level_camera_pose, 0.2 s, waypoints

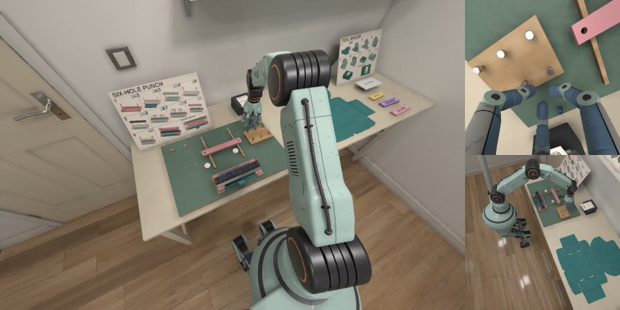R 100 605 622, 0 100 0, -82 0 57, 22, tips 0 -19 146, 17 9 147, -16 10 146. Base. Head -26 56. Camera 1469, 0 83 56, 100 0 0
R525651405500600500418500557022t500500500i500500500m500500500 B500500500 E500500

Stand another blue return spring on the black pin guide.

R526654416500600501418500557023t500500499i500501500m499501499
